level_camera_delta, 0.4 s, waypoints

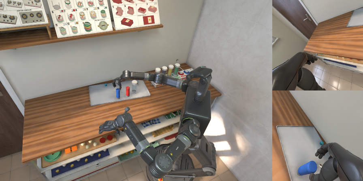R -137 1092 1229, 0 100 0, -78 0 63, 52, tips 15 13 124, 23 80 125, 6 80 125, -10 40 66, -22 39 59. L -128 955 628, 0 100 0, 95 0 -31, 96, tips 15 12 123, 21 -106 124, 4 -106 125, -13 -107 122, -28 -104 102. Base. Camera 2064, 3 68 74, 100 -4 0

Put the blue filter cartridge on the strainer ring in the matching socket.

R503500501500500500501t500501500m500500500r500500500l501500500 L500500500500500500500
